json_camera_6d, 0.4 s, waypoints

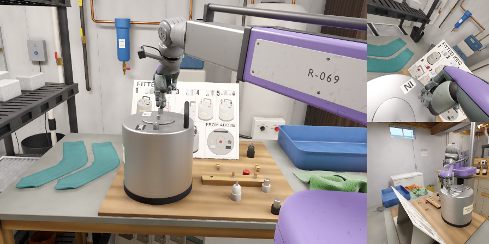R -68 -58 873, 1 98 21, -29 -19 94, 0, tips 15 39 121, 24 56 121, 6 52 123, -8 29 68, -17 31 60. Base. Camera 490, 3 -95 -32
{"arm": {"position": [-0.068, -0.058, 0.873], "rotation": [-0.957, 0.070, -0.282, -0.290, -0.195, 0.937], "gripper": 0.000, "thumb": [0.015, 0.039, 0.121], "index": [0.024, 0.056, 0.121], "middle": [0.006, 0.052, 0.123], "ring": [-0.008, 0.029, 0.068], "little": [-0.017, 0.031, 0.060]}, "base": [0.000, 0.000, 0.000]}

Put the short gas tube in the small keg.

{"arm": {"position": [-0.068, -0.054, 0.874], "rotation": [-0.957, 0.070, -0.282, -0.290, -0.195, 0.937], "gripper": 0.000, "thumb": [0.016, 0.043, 0.120], "index": [0.023, 0.053, 0.120], "middle": [0.006, 0.051, 0.122], "ring": [-0.009, 0.029, 0.068], "little": [-0.017, 0.031, 0.062]}, "base": [0.000, 0.000, 0.000]}
